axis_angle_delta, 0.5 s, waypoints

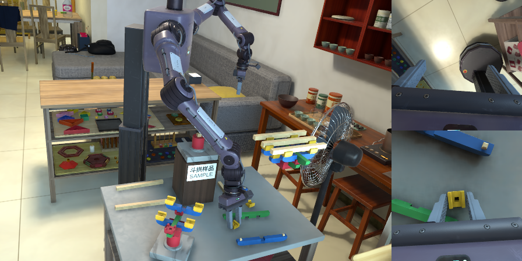R 443 -518 19, 18 -18 -97, -69 -73 0, 34. L 398 331 290, 0 0 -100, 0 -100 0, 110. Base. Camera 357 -1580 854, -8 91 -41, 99 14 10

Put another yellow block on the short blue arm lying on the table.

right position: 0.0 0.1 0.2; rotation: 0.05 0.10 0.99 0.5; gripper: 0.0
left rotation: -0.99 0.13 0.03 0.1
base: 0.0 0.0 0.0
